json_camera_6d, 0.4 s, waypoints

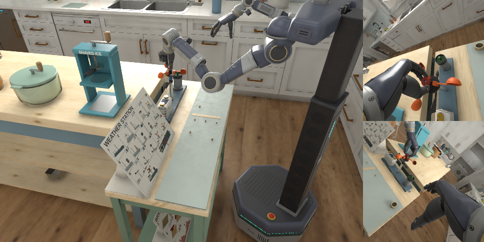R 247 -516 1631, -15 81 57, -97 0 -25, 96, tips 15 -12 123, 21 106 124, 4 106 125, -13 107 122, -28 104 102. L -64 -300 1488, 2 79 61, 28 58 -76, 19, tips 16 -30 124, 23 -65 126, 6 -62 125, -10 -41 57, -22 -41 52. Base. Camera 1705, -2 -80 -61
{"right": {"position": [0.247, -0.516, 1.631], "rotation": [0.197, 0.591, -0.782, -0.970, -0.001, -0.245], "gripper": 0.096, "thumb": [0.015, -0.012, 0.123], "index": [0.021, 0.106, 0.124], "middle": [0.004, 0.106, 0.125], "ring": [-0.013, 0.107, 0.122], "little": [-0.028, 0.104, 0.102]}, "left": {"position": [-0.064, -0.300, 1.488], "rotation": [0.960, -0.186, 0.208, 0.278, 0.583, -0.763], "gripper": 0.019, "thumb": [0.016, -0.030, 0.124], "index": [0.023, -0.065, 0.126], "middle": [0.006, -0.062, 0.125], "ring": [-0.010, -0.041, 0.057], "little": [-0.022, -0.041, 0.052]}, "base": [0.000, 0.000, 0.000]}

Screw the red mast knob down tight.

{"right": {"position": [0.247, -0.516, 1.631], "rotation": [0.197, 0.592, -0.782, -0.969, -0.001, -0.245], "gripper": 0.096, "thumb": [0.015, -0.012, 0.123], "index": [0.021, 0.106, 0.124], "middle": [0.004, 0.106, 0.125], "ring": [-0.013, 0.107, 0.122], "little": [-0.028, 0.104, 0.102]}, "left": {"position": [-0.065, -0.300, 1.488], "rotation": [0.944, -0.218, 0.248, 0.330, 0.571, -0.752], "gripper": 0.022, "thumb": [0.016, -0.027, 0.124], "index": [0.024, -0.067, 0.126], "middle": [0.006, -0.064, 0.125], "ring": [-0.009, -0.041, 0.058], "little": [-0.021, -0.042, 0.051]}, "base": [0.000, 0.000, 0.000]}
